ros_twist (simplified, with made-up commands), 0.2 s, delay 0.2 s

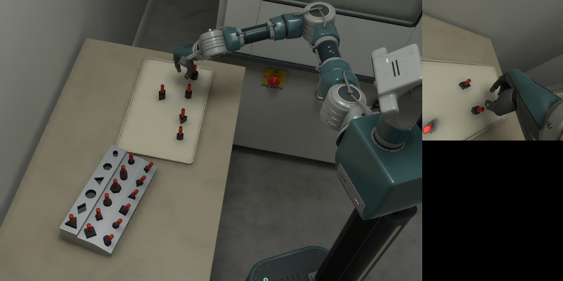R 330 -638 908, 0 0 -100, 38 -93 0, 11, tips 15 29 124, 16 66 126, 6 43 74, -10 40 66, -21 39 59. Base. Camera 803 566 2213, -28 -55 -79, -94 34 10

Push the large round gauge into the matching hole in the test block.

twist: {linear: {x: -0.104, y: -0.096, z: -0.020}, angular: {x: 0.00, y: -0.01, z: -0.13}}
gripper: {position: 0.011}
thumb: {thumb_x: 0.000, thumb_y: 0.000, thumb_z: 0.000}
index: {index_x: 0.000, index_y: 0.000, index_z: 0.000}
middle: {middle_x: 0.000, middle_y: 0.000, middle_z: 0.000}
ring: {ring_x: 0.000, ring_y: 0.000, ring_z: 0.000}
little: {little_x: 0.000, little_y: 0.000, little_z: 0.000}
cmd_vel: {linear: {x: 0.000, y: 0.000}, angular: {z: 0.00}}
